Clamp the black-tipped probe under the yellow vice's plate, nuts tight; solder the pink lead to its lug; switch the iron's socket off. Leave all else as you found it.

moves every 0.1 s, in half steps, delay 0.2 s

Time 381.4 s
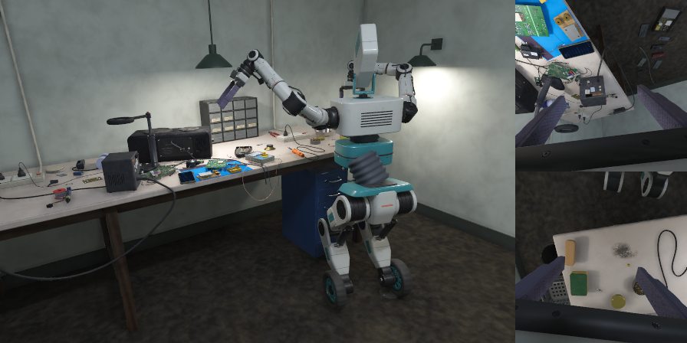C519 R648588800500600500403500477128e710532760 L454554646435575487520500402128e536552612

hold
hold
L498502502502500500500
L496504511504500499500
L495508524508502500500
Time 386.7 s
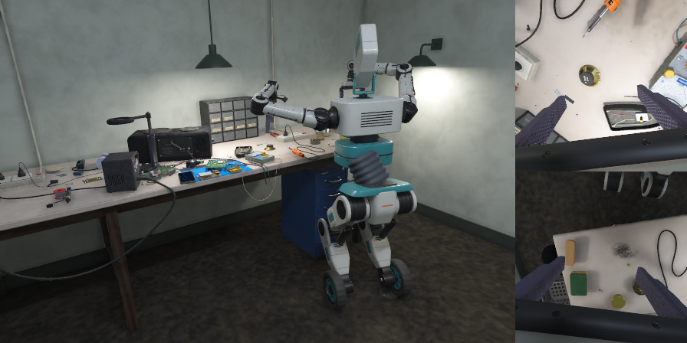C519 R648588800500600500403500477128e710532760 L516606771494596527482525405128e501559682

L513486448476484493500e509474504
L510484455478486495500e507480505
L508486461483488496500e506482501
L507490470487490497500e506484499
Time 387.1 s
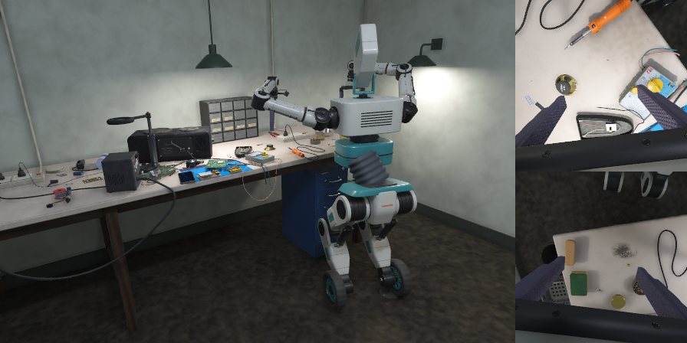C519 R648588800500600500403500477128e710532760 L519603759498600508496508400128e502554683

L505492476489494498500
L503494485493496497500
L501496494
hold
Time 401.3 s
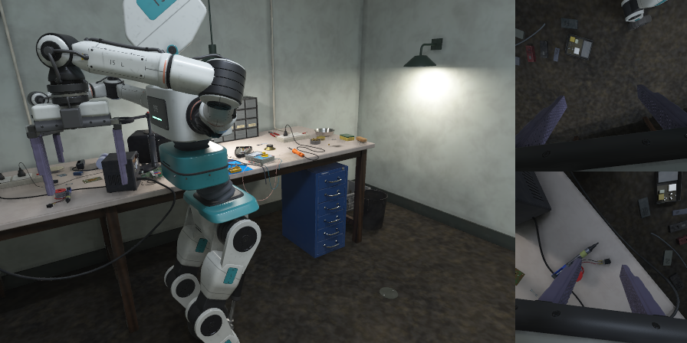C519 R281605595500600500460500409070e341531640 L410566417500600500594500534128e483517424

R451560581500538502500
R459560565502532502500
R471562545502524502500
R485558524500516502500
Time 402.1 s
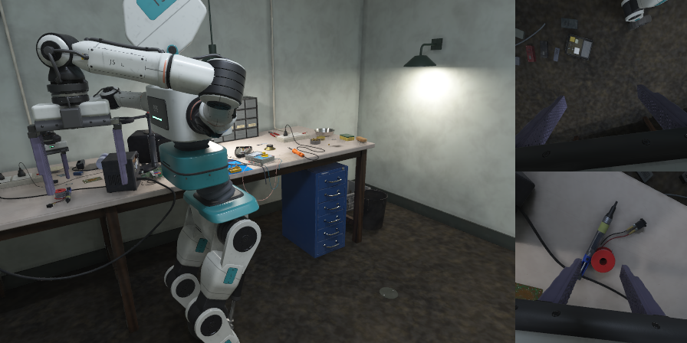C519 R269629616500600500430500428070e338540637 L410566417500600500594500534128e483517424

hold
hold
R498508498500514500500
R493522497500536500500
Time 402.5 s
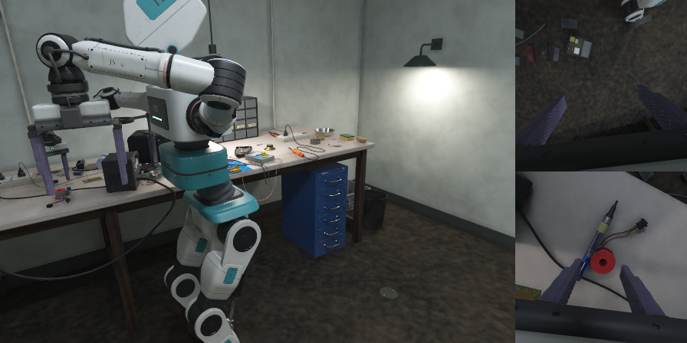C519 R269629616500600500430500428070e337540637 L410566417500600500594500534128e482517424

R492532500500546500500
R496536499500544500500e494520491
R498534498500530500500e494520493
R500530500500514500460
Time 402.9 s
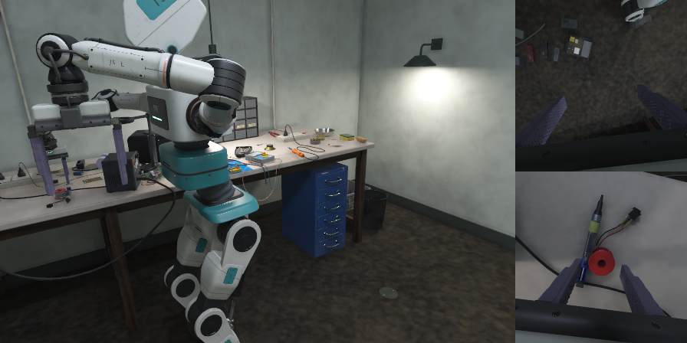C519 R267636615500600500412500452070e336543634 L410566417500600500594500534128e482517424

R500522500500502500460
R500510500500498502460
R500502498500500502460
R500500500500500500460
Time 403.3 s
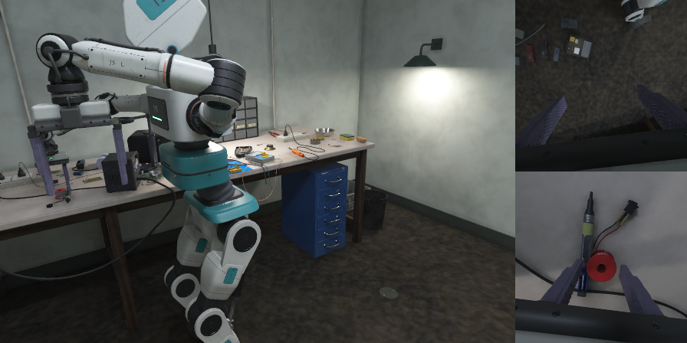C519 R267640615500600500410500457051e335546633 L410566417500600500594500534128e482517424

R498500500500500500490
R500500500500500500490
R500500500500500500490
hold
hold
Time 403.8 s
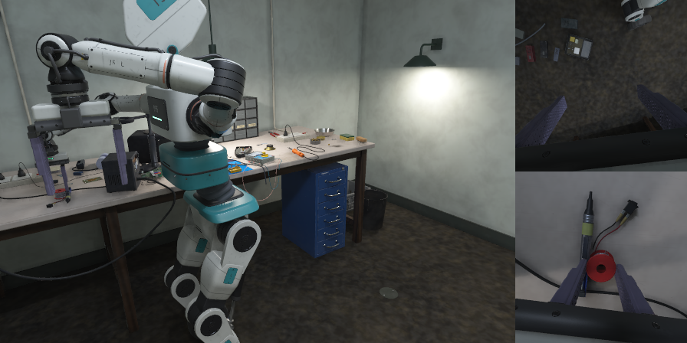C519 R267640615500600500410500457051e335546633 L410566417500600500594500534128e482517424

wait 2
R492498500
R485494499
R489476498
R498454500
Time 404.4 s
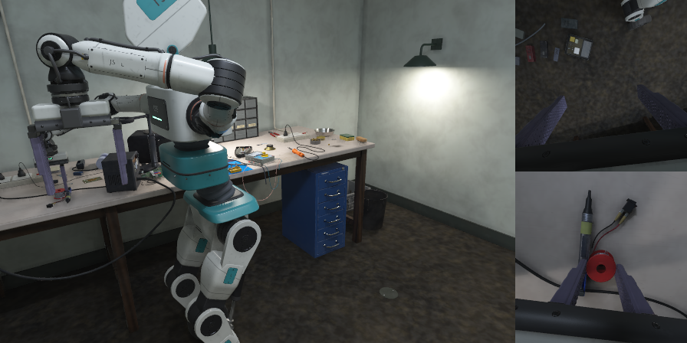C519 R266640615500600500410500457051e334546631 L410566417500600500594500534128e482517424

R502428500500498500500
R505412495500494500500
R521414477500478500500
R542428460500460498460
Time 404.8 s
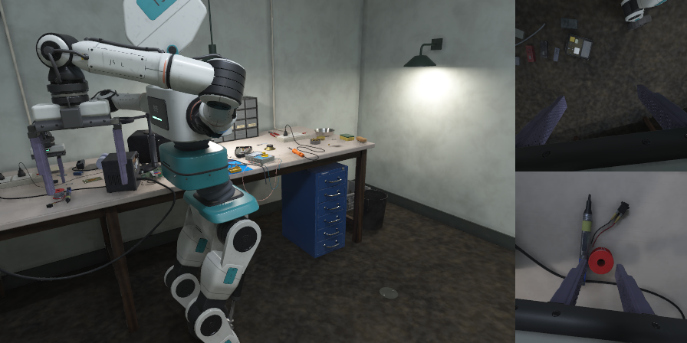C519 R266625615499600500411500455041e336541635 L410566417500600500594500534128e482517424

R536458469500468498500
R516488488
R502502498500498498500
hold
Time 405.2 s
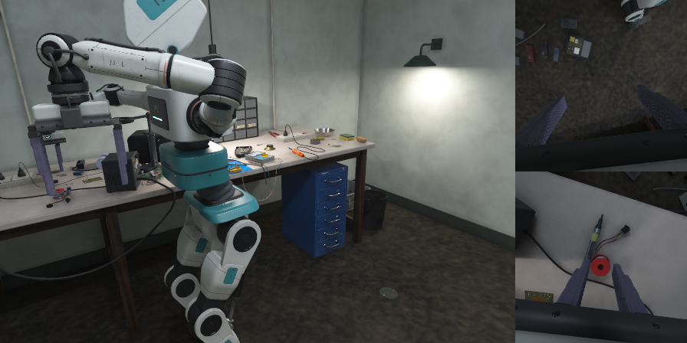C519 R272615609500600500421500439041e340537640 L410566417500600500594500534128e482517424

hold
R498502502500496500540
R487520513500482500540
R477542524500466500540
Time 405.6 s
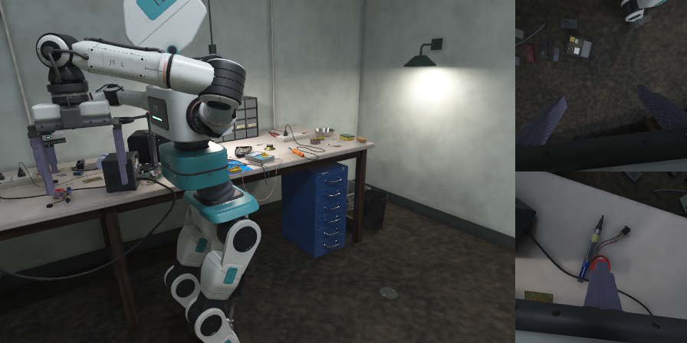C519 R272616609500600500422500438000e340537640 L410566417500600500594500534128e482517424

R472556529500454500540
R472560529500450500540
R482554519500458502540
R494542508500468502524
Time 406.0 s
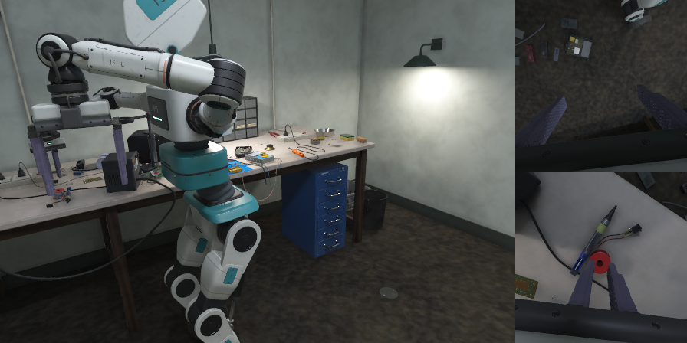C519 R266627615501600500445500416040e336542635 L410566417500600500594500534128e482517424

R498522502500482502500
R500508500
hold
R500500500
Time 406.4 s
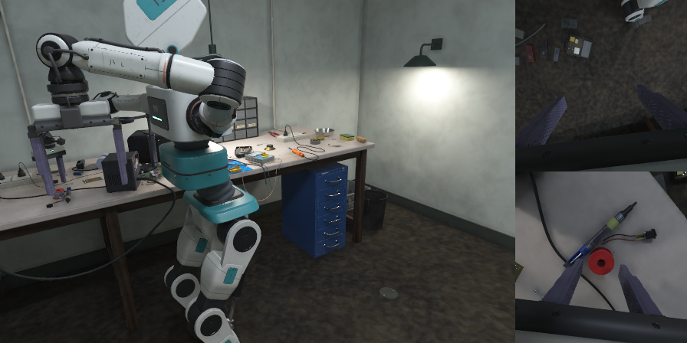C519 R265633616500600500459500409064e335544633 L410566417500600500594500534128e482517424

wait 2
R500520500
R498540500
R498542500
R500530498500500500460
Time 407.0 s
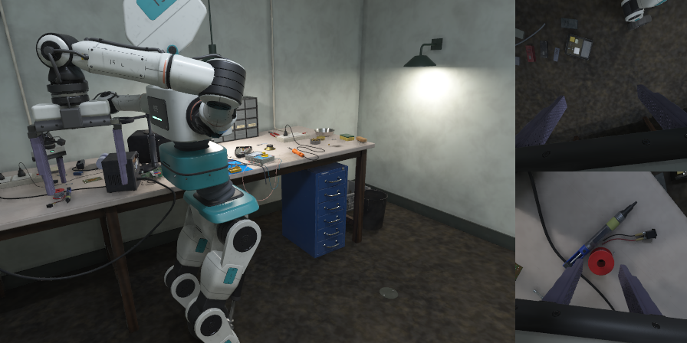C519 R265636616500600500458500409064e335546632 L410566417500600500594500534128e482517424

R500516500500500500460
R500506500500500500460
hold
hold
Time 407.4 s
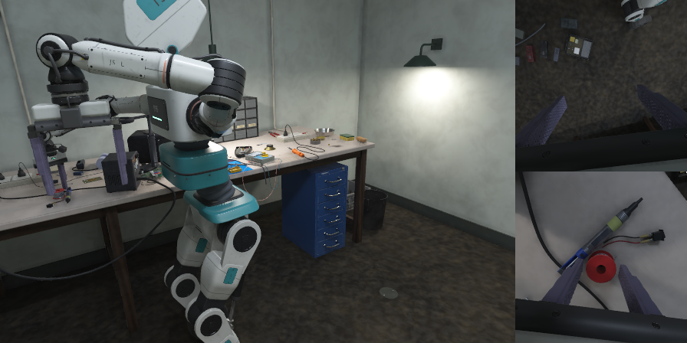C519 R265641616500600500458500409064e334548631 L410566417500600500594500534128e482517424

R500500500500500500460
R500500500500500500490
R500500500500500500490
R500500500500500500490
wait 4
R500478500
R500452500
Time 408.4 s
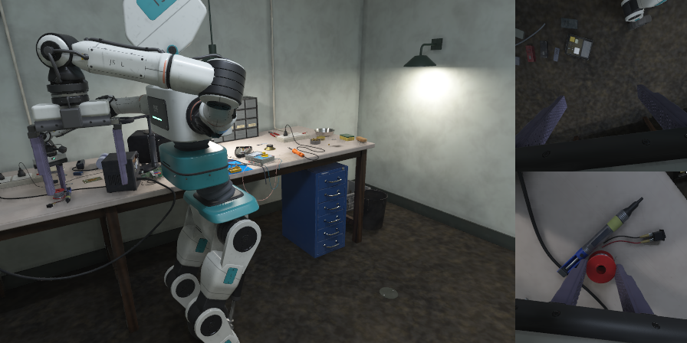C519 R265641616500600500458500409050e334548631 L410566417500600500594500534128e482517424

R502426500
R505410495500496500500
R523406476500486500500e519460530
R548418456500474500500e523462536
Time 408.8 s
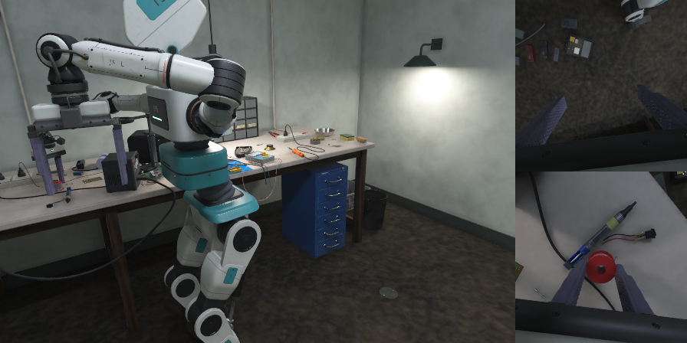C519 R265627615499600500459500409050e336543635 L410566417500600500594500534128e482517424

R568446437500470498500
R581474424500470498500
R584488419500470498500
R586490417500470498500
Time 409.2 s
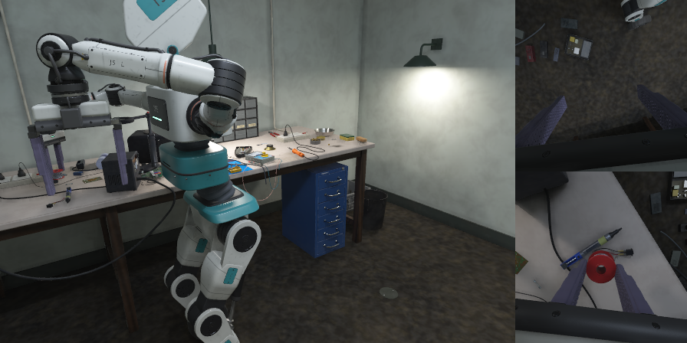C519 R276614605499600500476500403050e341537642 L410566417500600500594500534128e482517424

R588490416500468498500
R586490417500468498500
R586490417499470496500e491486486
R586492417499470496500e484482475
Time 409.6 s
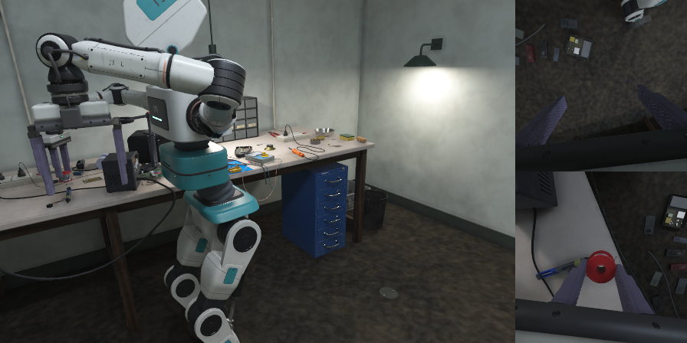C519 R297612585498600500502501400050e343537644 L410566417500600500594500534128e482517424

R584490417500470498500e481484470
R579490423500472498500e480482468
R569492433500476498500
R559494444498478498500
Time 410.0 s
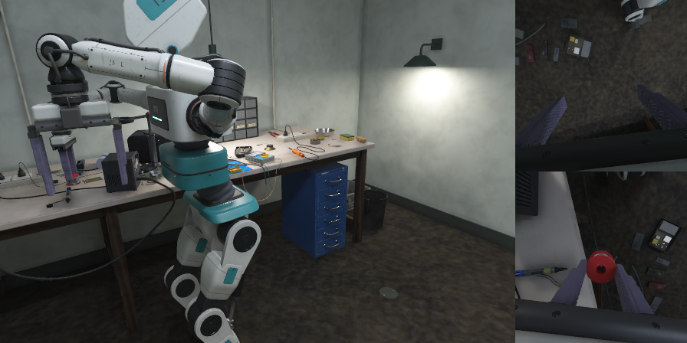C519 R315609567499600501524501403050e339533638 L410566417500600500594500534128e482517424

R548496456498482498500
R534496468500488498500
R519498483500494498500
hold
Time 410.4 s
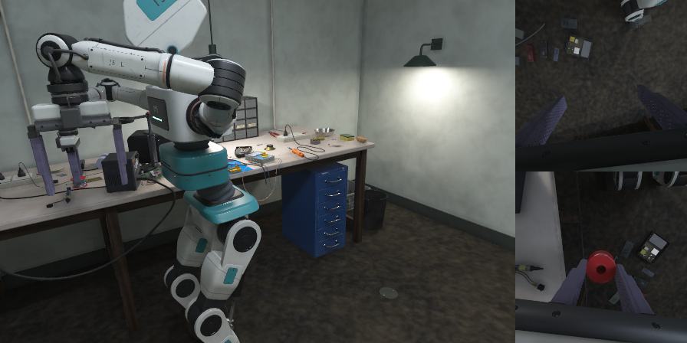C519 R326608557500600500537500407050e336531631 L410566417500600500594500534128e482517424

R500500500
hold
hold
B497500500
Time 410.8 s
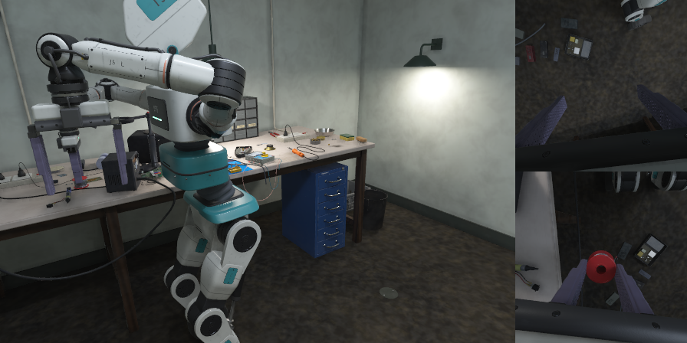C519 R327608557500600500538500407050e336531631 L410566417500600500594500534128e482517424

B490500500
B483500500
B476500500
B470500500
R500498500 B464500500
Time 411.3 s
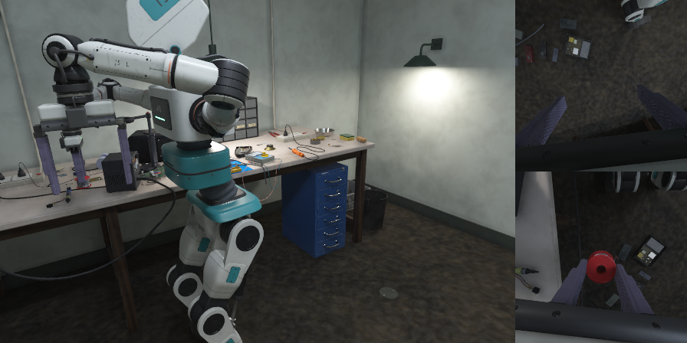C519 R331608559500600500538500407050e341531634 L414566420500600500594500534128e488517427

B458500499
B453500499
B448500500
B443500500
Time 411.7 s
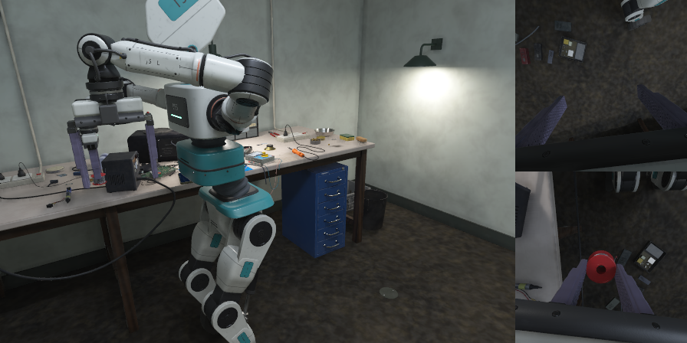C519 R343608567500600500538500407050e352531641 L426566427500600500594500534128e499517434

B439500499
B436500499
B433500500
B431500500
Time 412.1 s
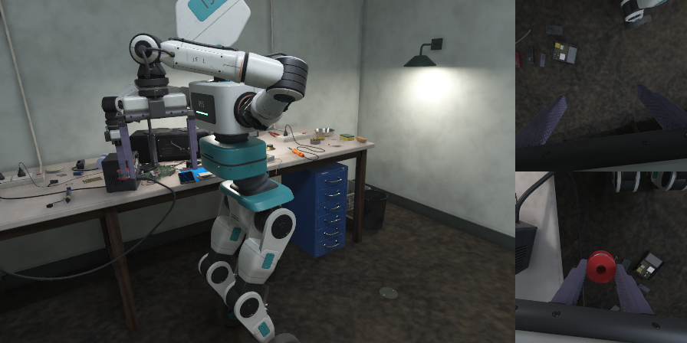C519 R367608582500600500537500407050e379531658 L450566442500600500594500534128e525517451

B429500499
B429500499
B429500500
B429500500
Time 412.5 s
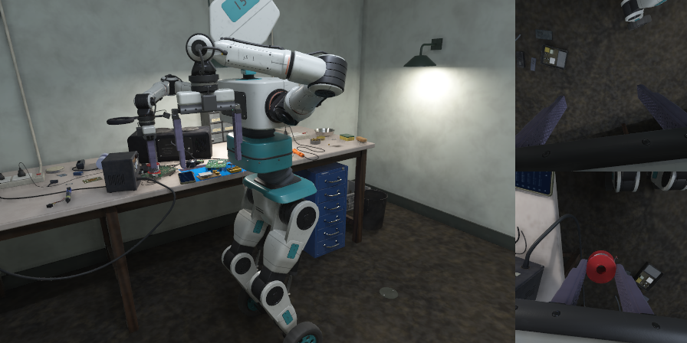C519 R393608599500600500537500407050e406531675 L476566459500600500594500534128e551517467

B430500499
B431500499
B434500500
B437500500
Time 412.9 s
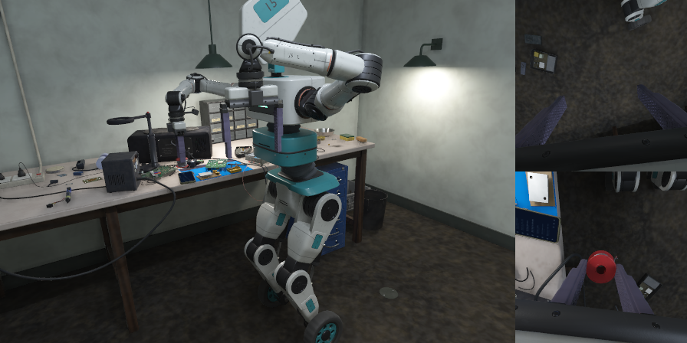C519 R419608615500600500537500407050e432531691 L502566475500600500594500534128e578517484

B441500499
B445500499
B450500500
B456500500
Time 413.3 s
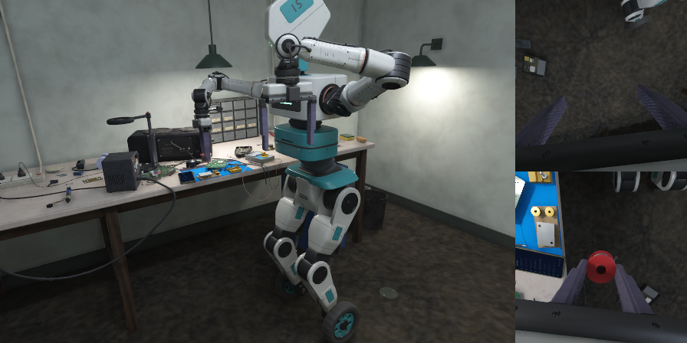C519 R442608630500600500537500407050e455531706 L525566490500600500594500534128e600517497

B461500500
B467500500
B473500500
B479500500
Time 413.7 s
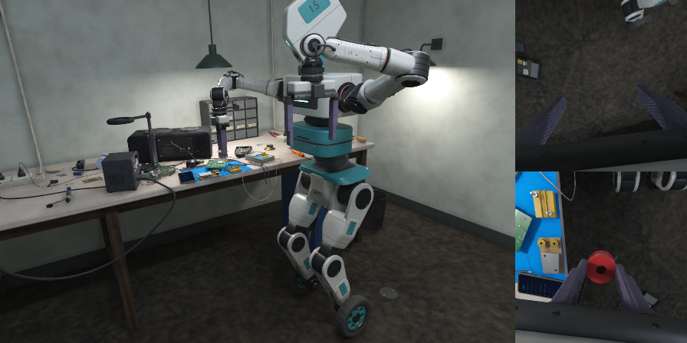C519 R458608640500600500537500407050e469531715 L541566499500600500594500534128e615517507

B486500500
B493500500
B499500497
B501500492
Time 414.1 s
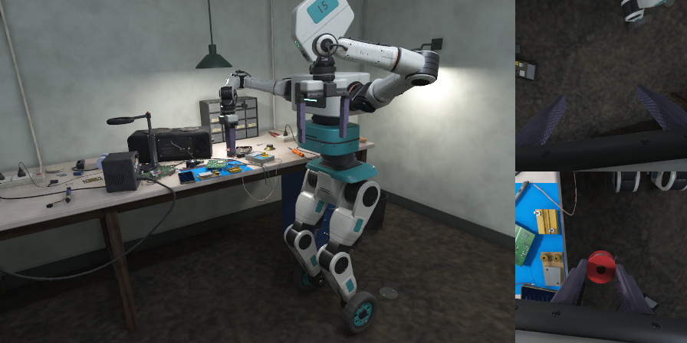C519 R466608644500600500537500407050e475531718 L548566504500600500594500534128e621517510

B500500485
B499500478
B499500470
R500500502 L498500500 B500500463
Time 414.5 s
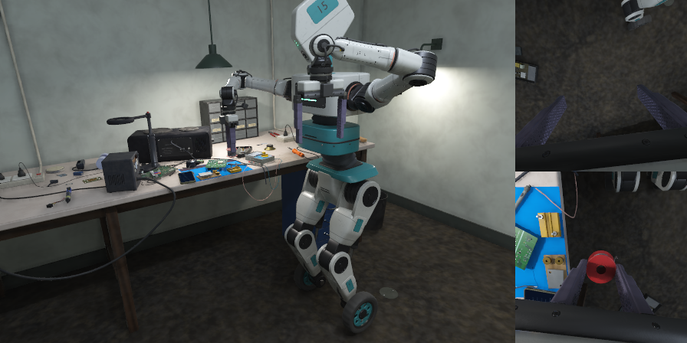C519 R465608648500600500534500406050e478531723 L543566505500600500595500531128e615517509

B500500456
B500500450
B500500445
L498500500 B500500439
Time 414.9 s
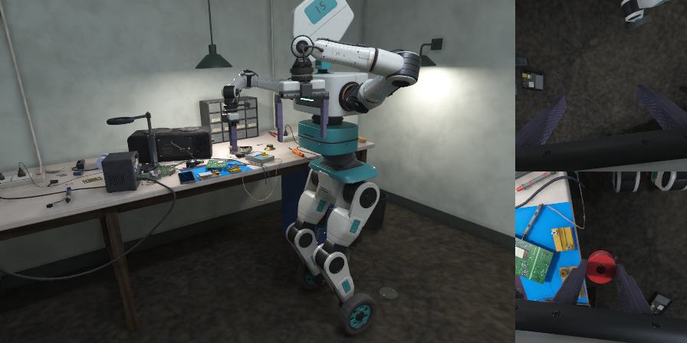C519 R468608663500600500522500403050e491531736 L527566511500600500598500519128e597517506

L498500500 B500500434
R500500502 B500500430
B500500426
B500500423
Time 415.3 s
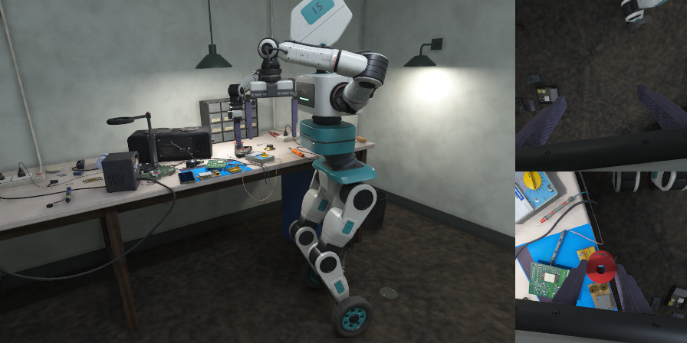C519 R473608682500600500506500400050e506531749 L507566522500600500600500503128e578517506

B500500421
L500500502 B500500419
B500500418
B500500417
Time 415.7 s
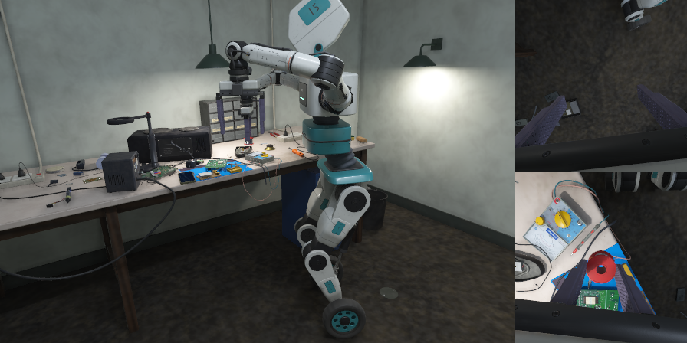C519 R488608710500600500480500402050e541531768 L479566547500600500597500476128e539517514

B500500417
B500500419
B500500421
B500500423
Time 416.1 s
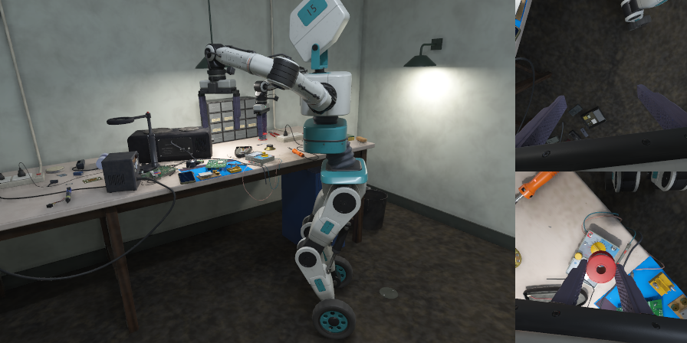C519 R509608732500600500456500410050e575531775 L459566577500600500588499452128e509517530

B500500425
B500500429
B500500434
R500498500 L500500498 B500500439
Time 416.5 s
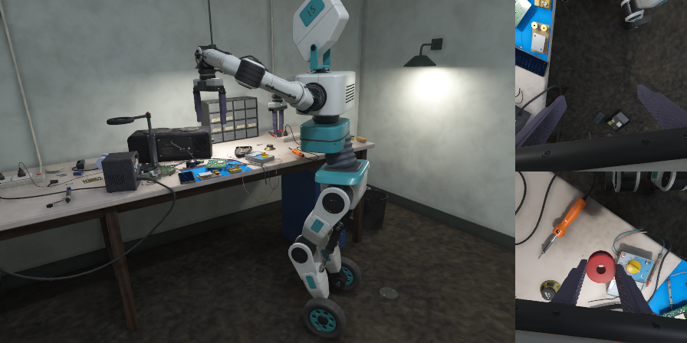C519 R533608747500600500436500423050e606531774 L448566608500600500575499433128e486517550

B500500444
B500500450
B500500456
B500500463
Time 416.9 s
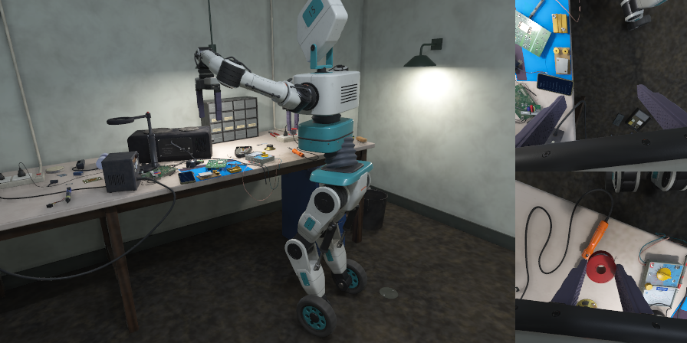C519 R554608755500600500423500436050e629531768 L445566634500600500561500421128e472517569

R498500500 L500500498 B500500470
B500500477
B500500484
R498498498 L500500498 B500500491
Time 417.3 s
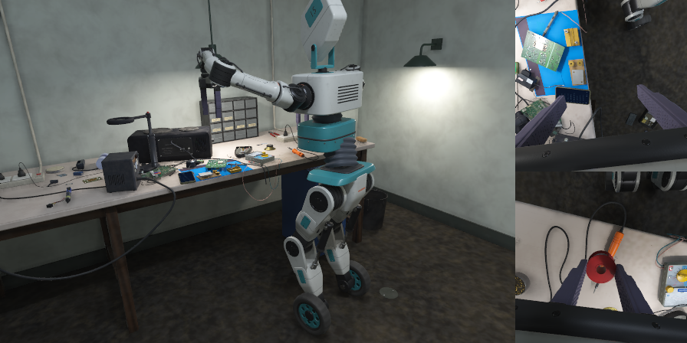C519 R565608758500600500417500444050e640531764 L445566647500600500553500415128e467517578

hold
hold
R500500500
hold
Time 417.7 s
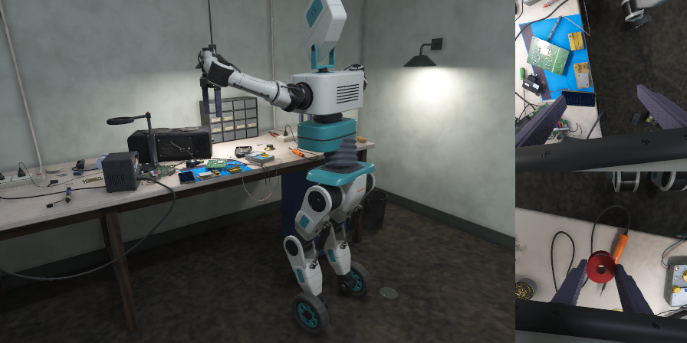C519 R568608758500600500415500447050e643531762 L445566652500600500550500414128e465517582

hold
R476508510500496500500
R449520520500490500500
R428530527500484500500
R415534534500482502500
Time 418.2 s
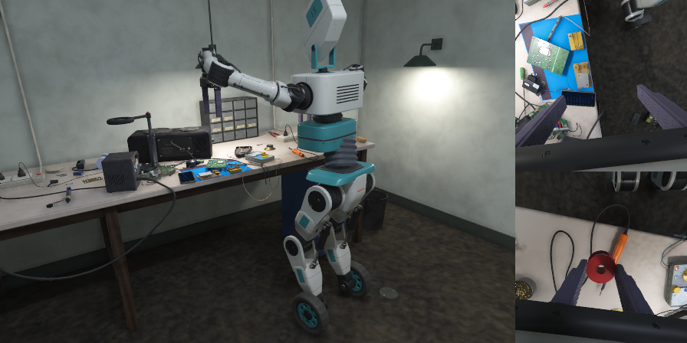C519 R565610760500600500417500445050e637531764 L446566651500600500550500414128e465517581

R408536535502480502500
R404538536502480502500e402514502
R404540538502480502500e403520496
R408542537500482502500e405526489
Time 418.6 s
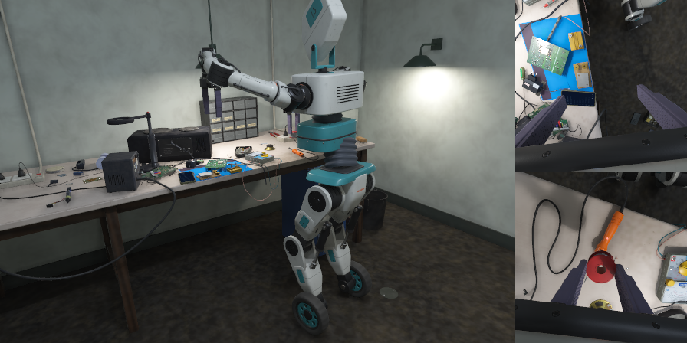C519 R546618767501600499425500434050e616534766 L445566651500600500550500414128e465517581

R421552530500488502500e414534485
R438560524502494502500e435544484
R464564514e459542489
R487560507e482530494
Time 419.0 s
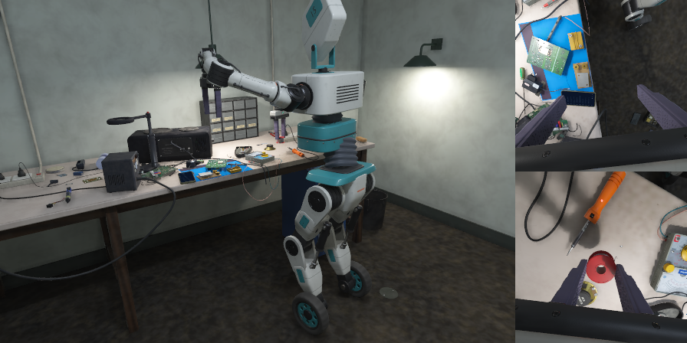C519 R528628774501600499433500426050e597542763 L445566651500600500550500414128e465517581

R499546504
R500532502500500500518
R500516500
hold
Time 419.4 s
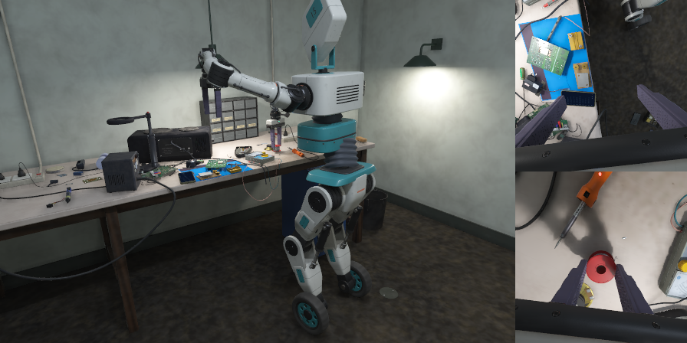C519 R525640775500600500433500425050e594547761 L445566651500600500550500414128e465518582

hold
hold
hold
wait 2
L500502502500504500500
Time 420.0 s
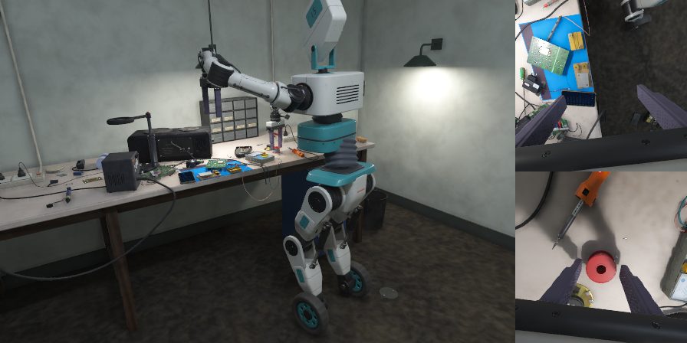C519 R525641775500600499433500425068e594548761 L445566651500600500550500414128e465518582

L499504504500510500500
L500504508498516502500
R500502500 L499506513498524502500
L500510516498530500500
L501512520498536500500e495492515
